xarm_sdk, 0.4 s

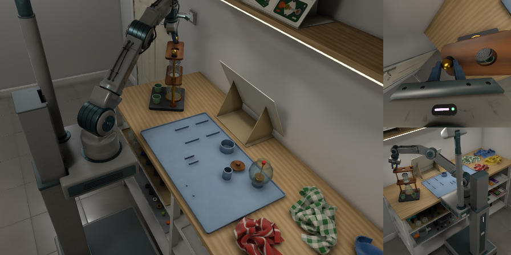R 635 440 352, 29 17 -94, -59 -74 -32, 29. Base. Camera -140 -964 1024, 43 65 -63, 86 -51 7
arm.set_servo_cartesian([634.7, 440.3, 352.3, -161.1, -6.5, -41.0])
arm.set_gripper_position(227)
base.move(0.0, 0.0, 0.0)

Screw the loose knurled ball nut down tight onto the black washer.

arm.set_servo_cartesian([636.9, 439.7, 352.5, -163.3, 10.7, -91.3])
arm.set_gripper_position(181)
base.move(0.1, 0.0, 0.0)
